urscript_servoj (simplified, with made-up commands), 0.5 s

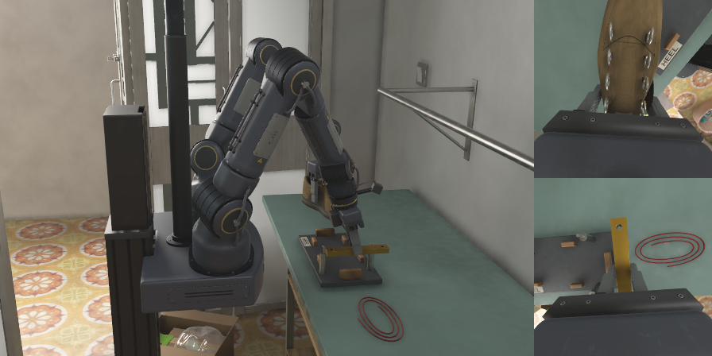R joints -24 29 -6 123 -50 28 62, 411 -110 909, 26 0 -97, 0 -100 0, 26. L joints -20 30 -37 108 -3 42 102, 428 289 911, 0 0 -100, -92 -39 0, 72. Torso joints 522. Base. Camera -24 -1472 1535, 14 94 -30, 99 -15 0
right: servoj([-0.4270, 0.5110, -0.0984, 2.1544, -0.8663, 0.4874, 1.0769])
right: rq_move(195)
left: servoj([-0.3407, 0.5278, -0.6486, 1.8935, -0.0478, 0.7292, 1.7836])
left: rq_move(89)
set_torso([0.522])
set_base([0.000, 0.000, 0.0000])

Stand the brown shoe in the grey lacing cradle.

right: servoj([-0.4281, 0.5084, -0.0988, 2.1560, -0.8673, 0.4873, 1.0780])
right: rq_move(216)
left: servoj([-0.5056, 0.5669, -0.5171, 1.9599, -0.1253, 0.6953, 1.7791])
left: rq_move(110)
